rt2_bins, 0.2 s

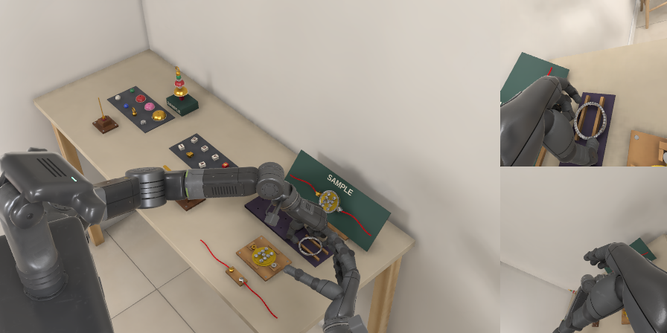R 467 -50 346, -28 94 17, 96 29 -5, 96, tips 15 -12 123, 21 106 124, 4 106 125, -13 107 122, -28 104 102. L 606 212 26, -1 0 -100, -84 55 0, 40, tips 15 -9 115, 15 -84 117, 6 -44 74, -10 -40 66, -22 -39 59. Camera 115 -667 1228, 26 69 -68, 92 -39 -4

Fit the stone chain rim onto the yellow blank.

0 128 128 128 128 128 128 0 128 128 128 128 128 128 128 128 128 128 128 128 128 128 128 128 128 128 128 128 128 148 128 128 128 128 128 128 128 128 128 128 128 128 128 128 128
